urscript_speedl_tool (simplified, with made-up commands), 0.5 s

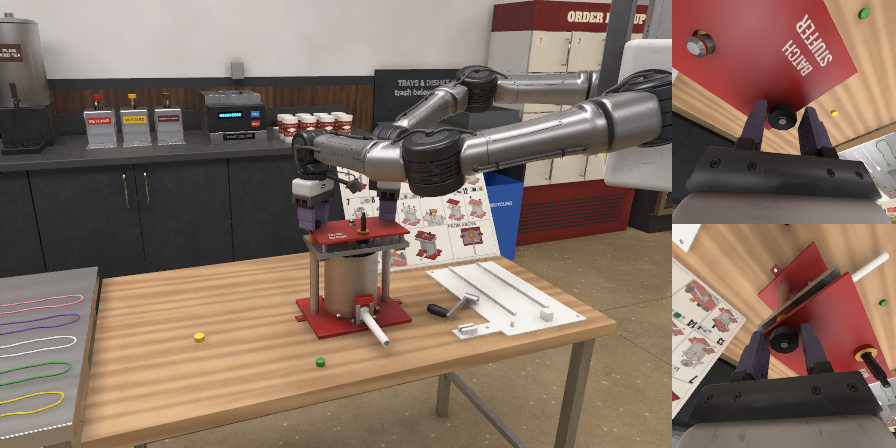R 130 380 1190, 0 100 1, -15 1 -99, 41. L -49 380 1122, 0 100 0, -53 0 -84, 41. Base. Camera 631, 0 33 95, 100 -1 0

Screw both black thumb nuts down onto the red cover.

right: speedl(in_tool([0.000, 0.000, 0.000, 0.00, 0.00, -2.00]), a=5)
right: rq_move(144)
left: speedl(in_tool([0.000, 0.000, 0.000, 0.00, 0.00, -2.01]), a=5)
left: rq_move(144)
set_base([0.000, 0.000, 0.000])
